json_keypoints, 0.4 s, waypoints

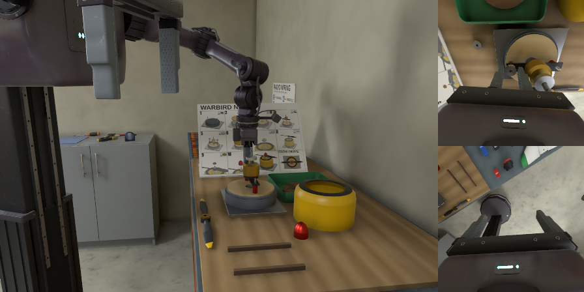R 421 -292 370, 0 0 -100, 0 -100 0, 110. L 402 317 115, 0 0 -100, 30 -95 0, 30. Base. Camera 592 -578 374, -29 93 -21, 95 30 -1
{"right": {"points": [420.7, -291.8, 489.9, 420.5, -226.8, 369.9, 420.6, -356.8, 369.8]}, "left": {"points": [401.5, 316.6, 235.4, 409.0, 293.4, 115.3, 394.0, 340.9, 115.5]}, "base": [0.0, 0.0, 0.000]}

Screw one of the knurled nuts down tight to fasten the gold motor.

{"right": {"points": [420.5, -291.6, 490.0, 420.3, -226.5, 370.0, 420.4, -356.5, 369.9]}, "left": {"points": [402.2, 317.6, 235.8, 410.8, 306.4, 115.7, 392.3, 329.6, 115.9]}}
